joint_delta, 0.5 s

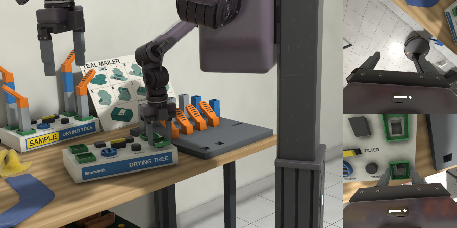R joints 73 45 -107 110 -67 -21 19, 363 -168 85, -1 -1 -100, -72 -70 1, 53. L joints 14 136 -5 126 -69 42 126, 335 387 433, 0 0 -100, 0 -100 0, 110. Torso joints 827. Base. Camera -279 1340 616, 36 -90 -26, -93 -36 -4

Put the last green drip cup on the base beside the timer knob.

R501505500502501500496495 L499500500499500500500500 B500500500
